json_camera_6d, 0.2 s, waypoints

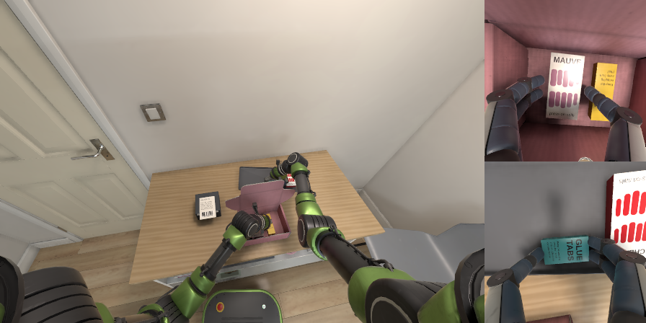R 191 126 1002, 0 54 84, 100 -2 1, 64, tips 0 -40 145, 12 41 147, -12 41 146. L 67 301 825, -6 39 92, 98 -13 12, 62, tips 0 38 145, 12 -39 147, -12 -42 146. Base. Camera 853, 0 -67 -75
{"right": {"position": [0.191, 0.126, 1.002], "rotation": [-0.023, -0.838, 0.545, 1.000, -0.020, 0.010], "gripper": 0.064, "thumb": [0.000, -0.040, 0.145], "index": [0.012, 0.041, 0.147], "middle": [-0.012, 0.041, 0.146]}, "left": {"position": [0.067, 0.301, 0.825], "rotation": [-0.167, -0.910, 0.381, 0.984, -0.131, 0.118], "gripper": 0.062, "thumb": [0.000, 0.038, 0.145], "index": [0.012, -0.039, 0.147], "middle": [-0.012, -0.042, 0.146]}, "base": [0.000, 0.000, 0.000]}

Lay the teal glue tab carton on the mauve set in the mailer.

{"right": {"position": [0.193, 0.113, 0.984], "rotation": [-0.021, -0.840, 0.542, 1.000, -0.015, 0.016], "gripper": 0.049, "thumb": [0.000, -0.027, 0.143], "index": [0.012, 0.029, 0.146], "middle": [-0.012, 0.029, 0.145]}, "left": {"position": [0.066, 0.273, 0.787], "rotation": [-0.167, -0.911, 0.378, 0.984, -0.131, 0.118], "gripper": 0.062, "thumb": [0.000, 0.039, 0.145], "index": [0.012, -0.040, 0.147], "middle": [-0.012, -0.039, 0.146]}, "base": [0.000, 0.000, 0.000]}
